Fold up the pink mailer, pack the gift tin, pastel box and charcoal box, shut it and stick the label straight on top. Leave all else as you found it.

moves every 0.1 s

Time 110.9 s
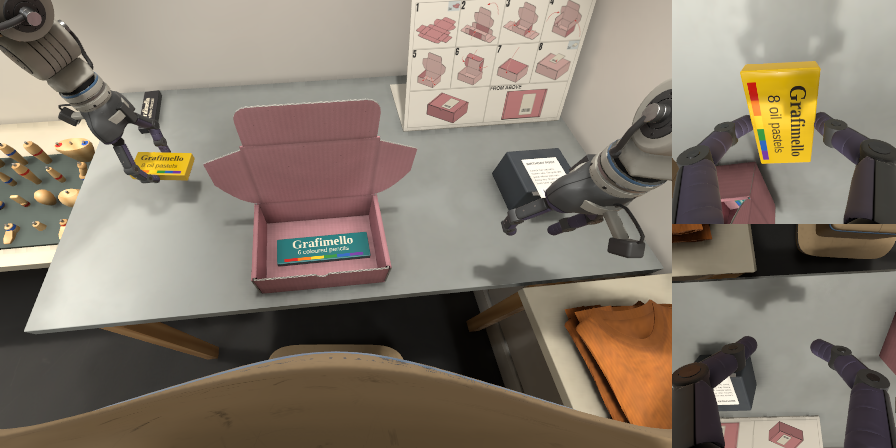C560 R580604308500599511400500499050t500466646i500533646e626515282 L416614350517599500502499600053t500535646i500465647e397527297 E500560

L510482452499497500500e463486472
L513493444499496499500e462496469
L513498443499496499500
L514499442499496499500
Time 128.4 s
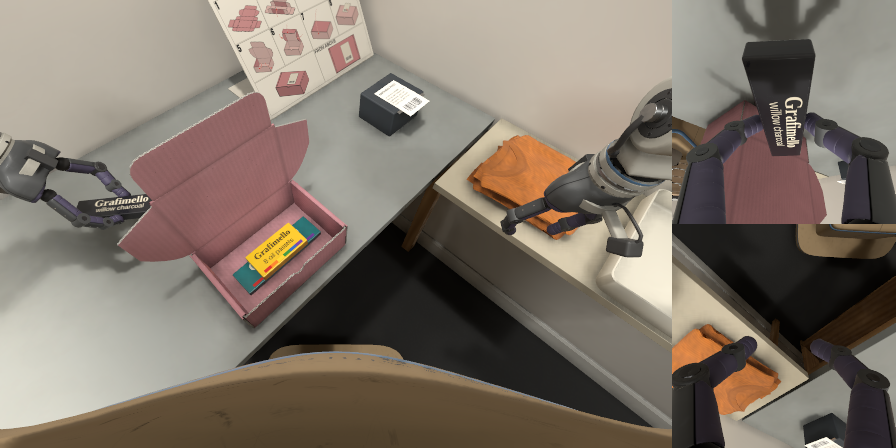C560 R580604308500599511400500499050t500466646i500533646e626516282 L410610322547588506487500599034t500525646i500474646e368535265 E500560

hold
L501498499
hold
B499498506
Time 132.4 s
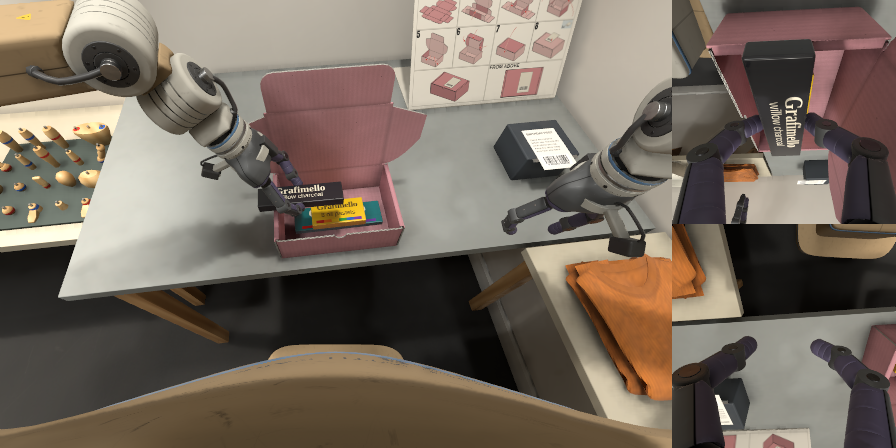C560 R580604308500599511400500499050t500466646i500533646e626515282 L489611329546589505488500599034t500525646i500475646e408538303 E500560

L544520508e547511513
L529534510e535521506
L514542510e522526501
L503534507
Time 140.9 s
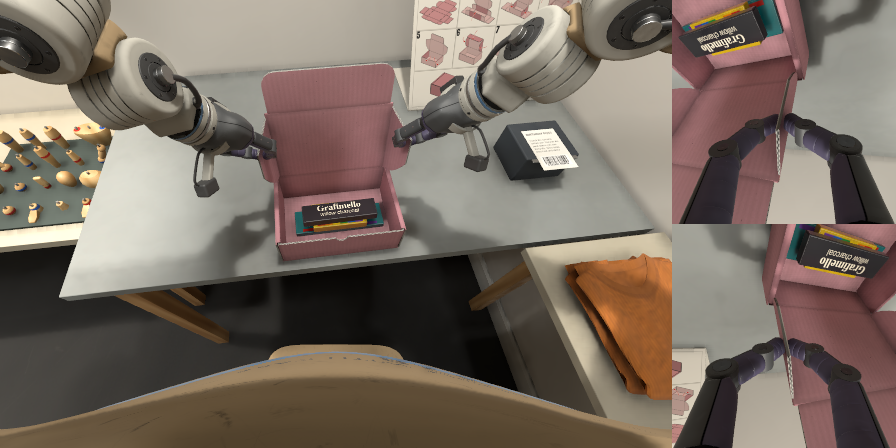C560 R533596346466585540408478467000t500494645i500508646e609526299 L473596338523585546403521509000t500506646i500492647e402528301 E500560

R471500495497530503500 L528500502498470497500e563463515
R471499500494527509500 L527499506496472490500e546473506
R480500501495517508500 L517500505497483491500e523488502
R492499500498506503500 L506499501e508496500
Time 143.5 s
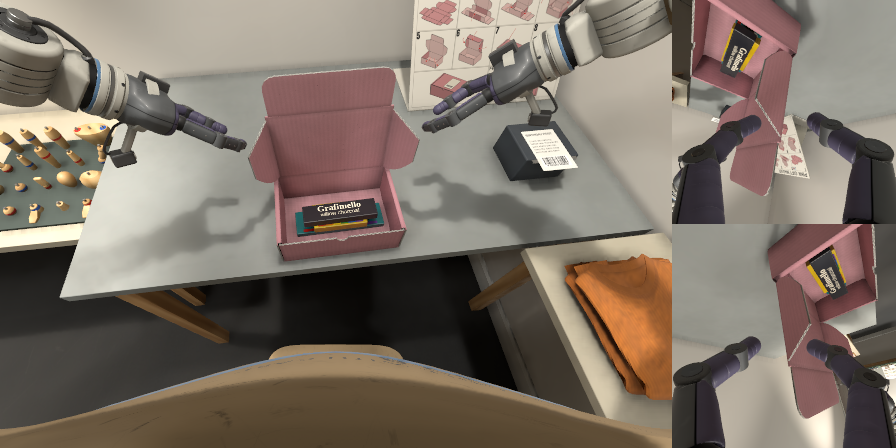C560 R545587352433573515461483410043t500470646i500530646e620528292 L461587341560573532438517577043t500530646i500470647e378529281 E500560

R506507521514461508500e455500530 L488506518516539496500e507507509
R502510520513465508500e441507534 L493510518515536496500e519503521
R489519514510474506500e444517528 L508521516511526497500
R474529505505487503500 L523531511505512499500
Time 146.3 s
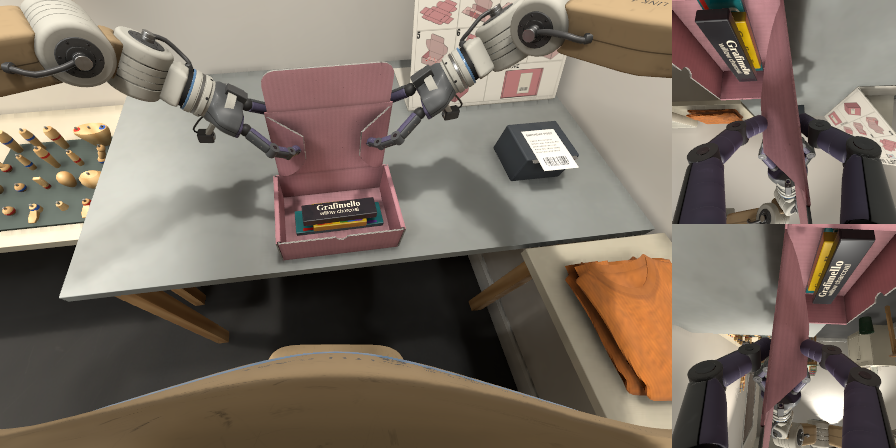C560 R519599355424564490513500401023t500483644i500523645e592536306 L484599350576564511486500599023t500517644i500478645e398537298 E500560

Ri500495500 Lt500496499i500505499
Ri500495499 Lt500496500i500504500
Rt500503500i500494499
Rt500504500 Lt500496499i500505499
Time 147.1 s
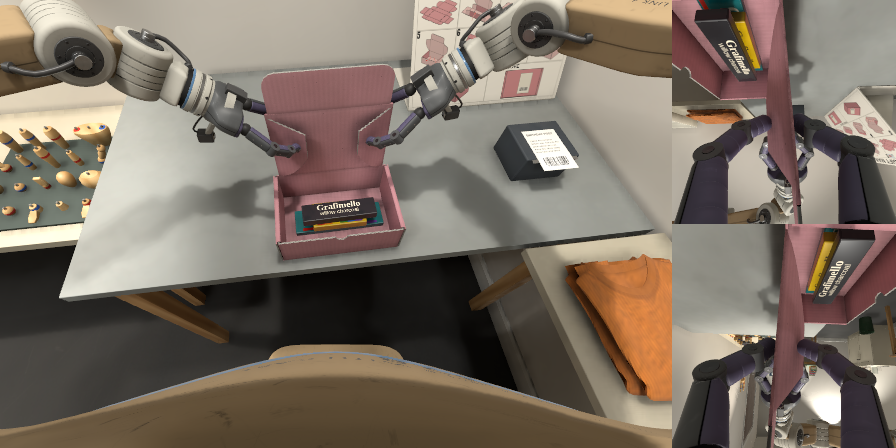C560 R519599355424564490513500401017t500486645i500520646e592536306 L484599350576564511486500599016t500514645i500481646e398537298 E500560

Rt500504499i500494499
Li500506498
Rt500504499i500494498 Lt500495498i500506498
Ri500494498 Li500506498
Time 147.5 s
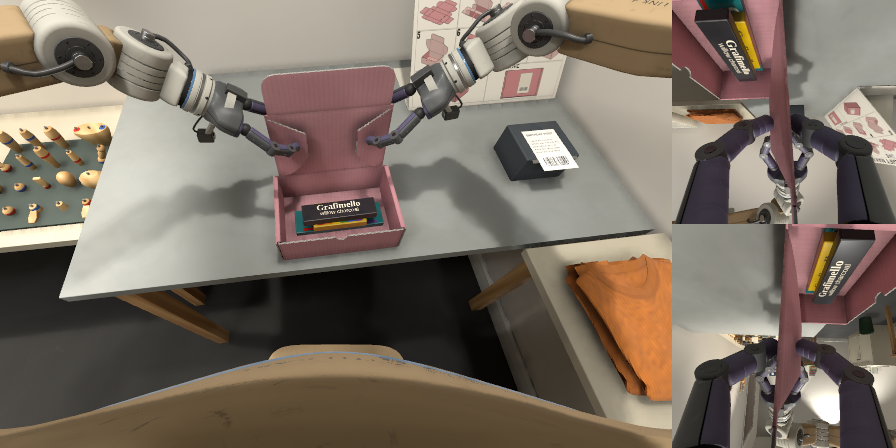C560 R519599355424564490513500401013t500488645i500518646e592536306 L484599350576564511486500599012t500512645i500483645e398537298 E500560

Ri500494498
Rt500503499 L500498498t500496499
hold
Rt500503499
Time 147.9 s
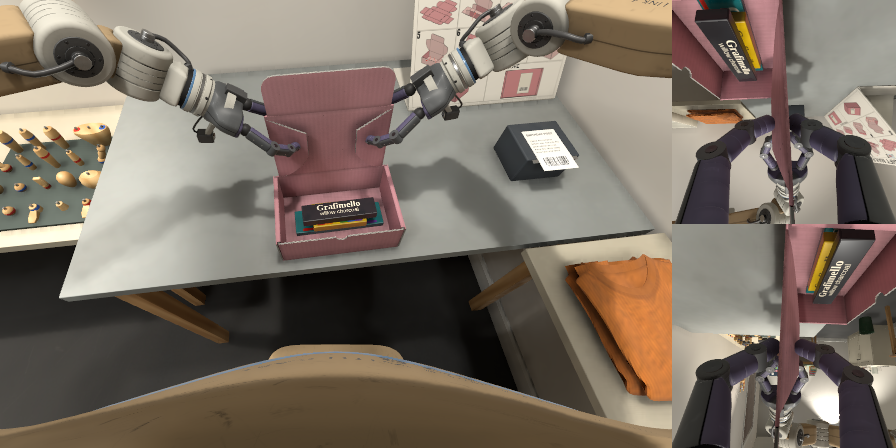C560 R519599355424564490513500401011t500489644i500517646e592536306 L484599350576564511486500599010t500511645i500484645e398537298 E500560

Lt500496499i500505499
hold
Ri500494498
Ri500495499 Li500504499
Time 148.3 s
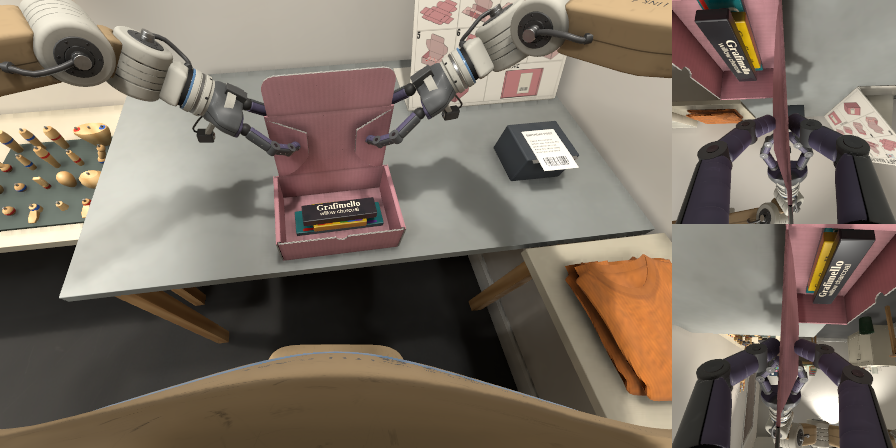C560 R519599355424564490513500401010t500489644i500516645e592536306 L484599350576564511486500599008t500510645i500485646e398537298 E500560

R502498495t500501500i500498500 L500498495t500499499i500501499
R505498491t500499500i500501500 L499498490t500501500i500499500
R516498492t500497500i500503500 L488497489t500503500i500497500
R529497497t500496500i500505500 L473497490t500504500i500496500
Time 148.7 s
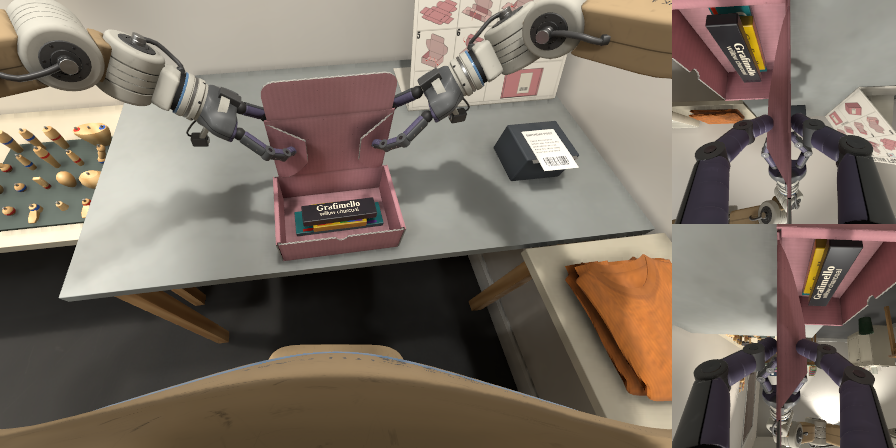C560 R524599353424564490513500401018t500486645i500520646e596535305 L481599347576564511486500599016t500514646i500482646e395537296 E500560

R537495502t500484500i500513500 L463496492t500515500i500487500
R539493504t500482500i500515500 L461494494t500519500i500484500
R538491504t500486500i500509500 L462491495t500514500i500488500
R538490504t500496500i500501500 L463490495t500505500i500497500
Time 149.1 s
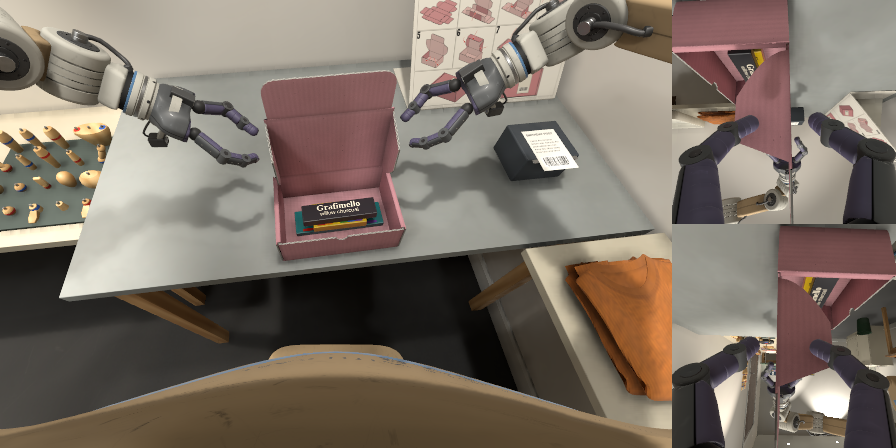C560 R538597355424564490513500401047t500469645i500532646e601533303 L467597345576564511486500599046t500531646i500468646e385535289 E500560

R527491502 L473492495t500499500e490493490
Le498493498
hold
hold
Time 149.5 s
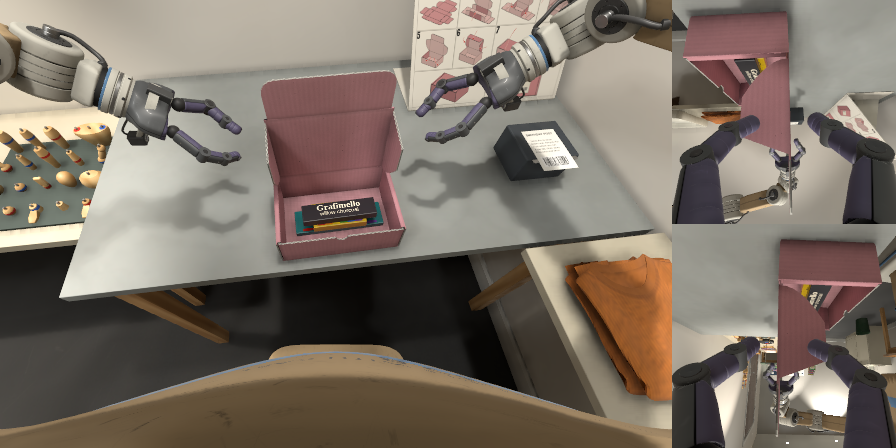C560 R544595357424564490513500401044t500469645i500530646e602532303 L460595345576564511486500599044t500530646i500469646e382533286 E500560

hold
hold
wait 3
L501476499t500495500i500507500
L503453499i500510500
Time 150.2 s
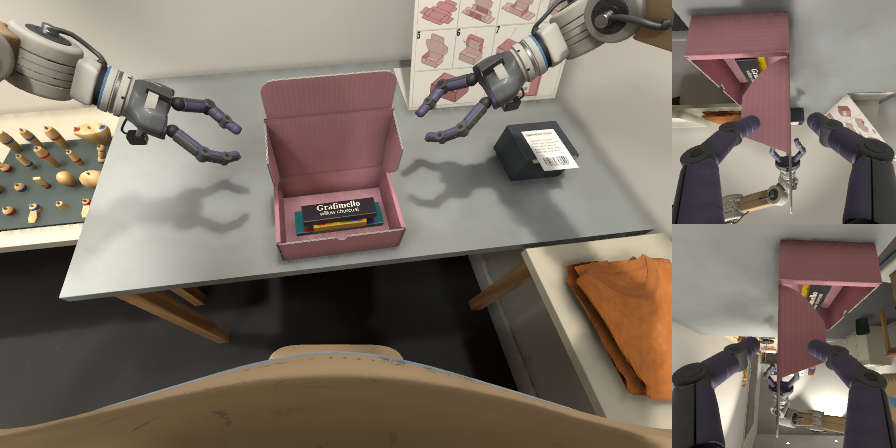C560 R544595356424564490513500401044t500469645i500530646e602532302 L460592344576564511486500599042t500529646i500471646e382532285 E500560

L504441499t500495500i500504500
L504442499t500496500i500504500
L504441500500501500500t500499500
L507444500t500495499i500509498
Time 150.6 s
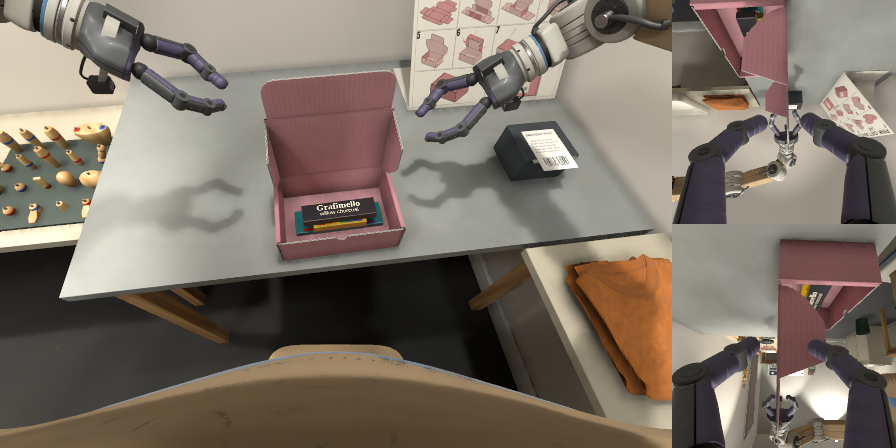C560 R544595356424564490513500401044t500469645i500530646e602532303 L461568345576564511486500599029t500524646i500477646e382521284 E500560

L515453501500501499500t500498500i500502500
L525469503500501498500t500493498i500509497
L535496505500502498500t500499500i500501500
L542519507501503498500t500501501i500497502
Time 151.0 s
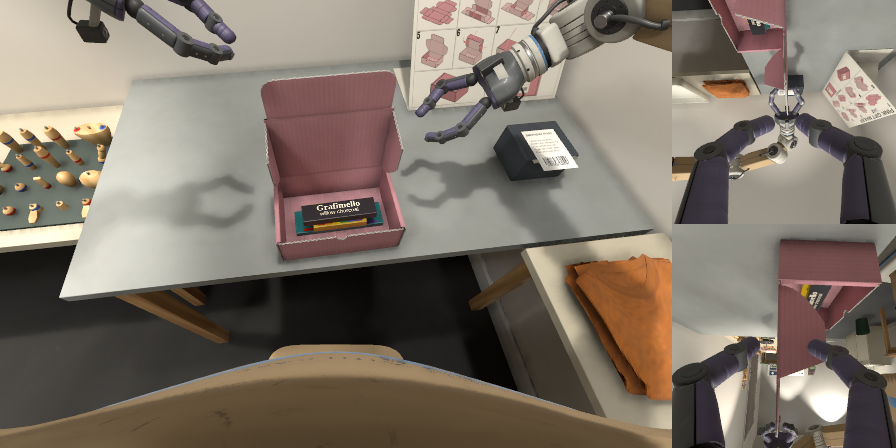C560 R544595357424564490513500401044t500469645i500530646e602532303 L471556347577563509488500599017t500519645i500484644e389516288 E500560

L546526507501502498500
L547521506501501498500i500496501
R500498497 L531511502
L512503499
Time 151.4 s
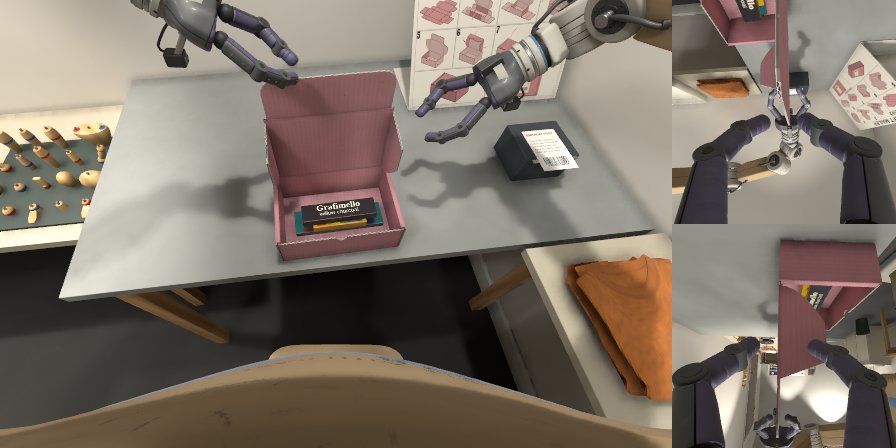C560 R544595356424564490513500401044t500469645i500530646e602531302 L487565349578562507491500600025t500521646i500480647e398521296 E500560

Le503498501
hold
L499499499
L501501499t500495500i500504500
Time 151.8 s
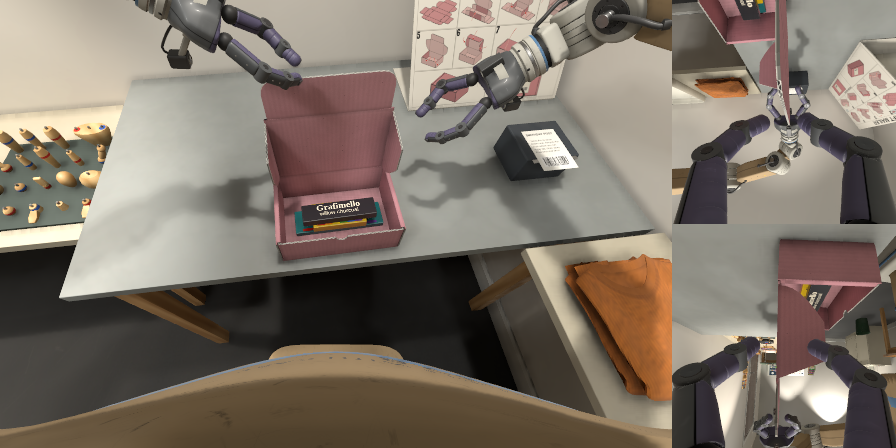C560 R544595356424564490513500401044t500469645i500530646e603531302 L488565349579561508490499600025t500521646i500479646e398521296 E500560

L509507500
L518514501t500495500i500504500
L523517502t500495500i500504500
L521516502499500500500t500495500i500504500
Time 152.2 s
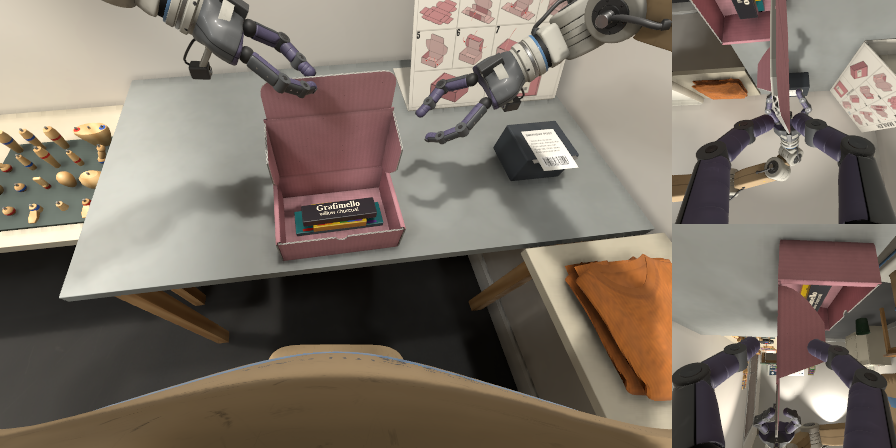C560 R544595356424564490513500401044t500469645i500530646e602531302 L494570350579561508490499600015t500515646i500483646e402523299 E500560

L513510500t500495500i500504500
L504503499t500495500i500505500
Lt500495500i500505500
Lt500495500i500505500
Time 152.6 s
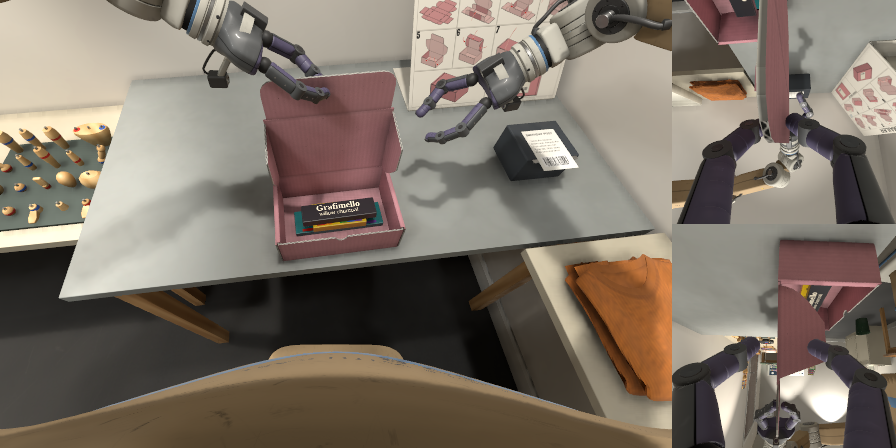C560 R544595356424564490513500401044t500469645i500530646e602531302 L498573351579561507491500600003t500509646i500489646e405525301 E500560

Lt500496500i500505500
Lt500499500i500501500
Lt500495497i500507496
L500499498502500500500t500490495i500514493
L500499496507500501500t500487493i500519490
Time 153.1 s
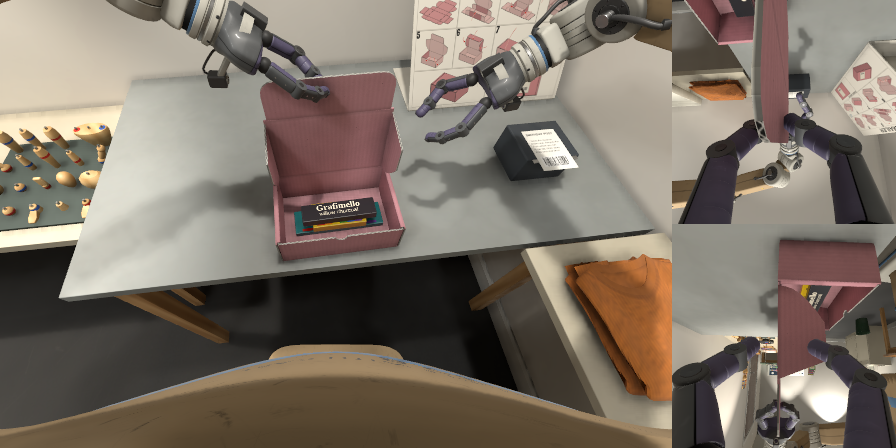C560 R544595356424564490513500401044t500469645i500530646e602531302 L498573351579561508490500600000t500506646i500491646e405525301 E500560

L500498494513501502500i500518491
L500499492516501502500
L500499492518501502500
L500499492518501502500
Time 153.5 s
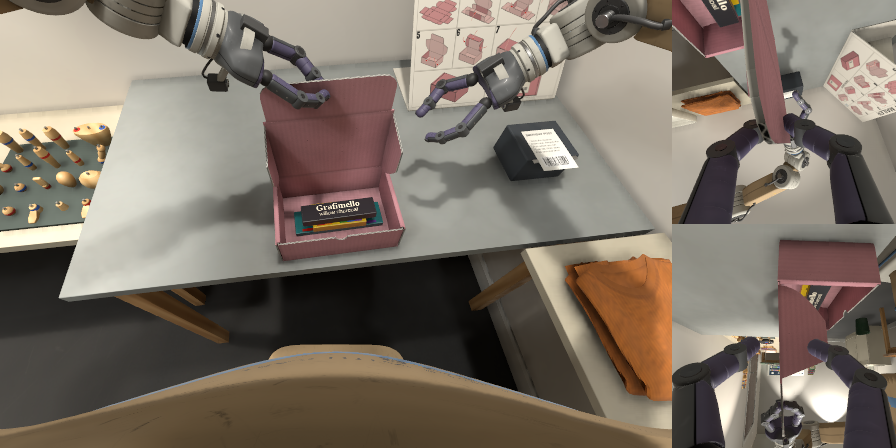C560 R544595356424564490513500401044t500469645i500530646e602531302 L498573349577561520492478597000t500506646i500492646e400525298 E500560

L500500493517501503500
L500500493517501503500
L500501493517502503500e495500497
L500502493517502502500e495500497
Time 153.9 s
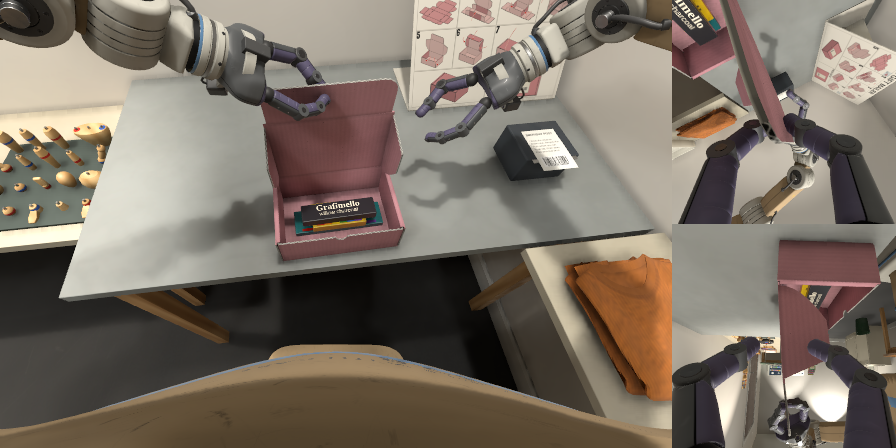C560 R544595356424564490513500401044t500469645i500530646e602531302 L498574347575557533495455589000t500506646i500492646e397525297 E500560

L500502492517501503500e495505498
L500504491517500503500e496509499
L501506490518500503500
L501509489521500503500
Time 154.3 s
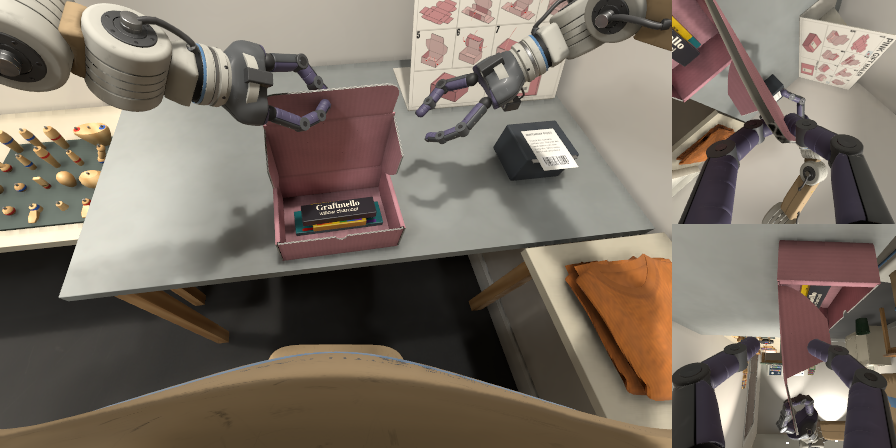C560 R544595356424564490513500401044t500469645i500530646e602531303 L499574344573550546498434575000t500508646i500492645e394527296 E500560

L501512488526500504500t500486493i500516493
L502515487528500504500
L502518488529500504500t500484493i500514494
L502522491528500505500e500561493
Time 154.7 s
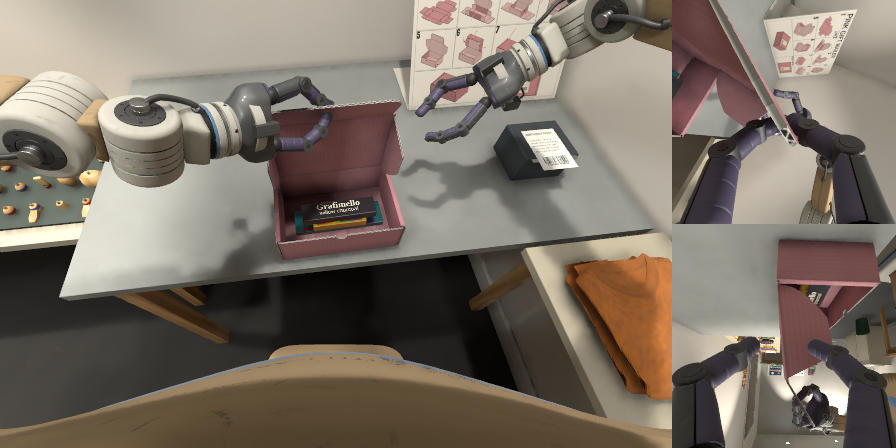C560 R544595357424564490513500401044t500469645i500530646e602532303 L500577340572532562501411545000t500510647i500494645e392541295 E500560

L501526493529500506500e505566489
L500527496529500506500t500483492i500511495
L498529499529499506500
L498528503529499506500
